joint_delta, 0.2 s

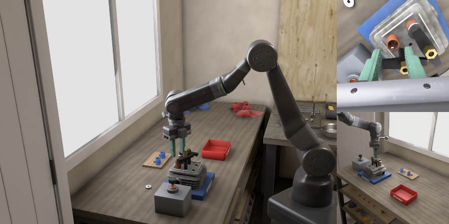R joints -47 36 77 0 67 44, 465 342 165, 0 0 -100, 5 -100 0, 37. Torso joints 438. Base. Camera -633 1105 785, 79 -52 -31, -56 -83 -4

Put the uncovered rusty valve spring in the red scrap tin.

R500516516500469500500 B500500500
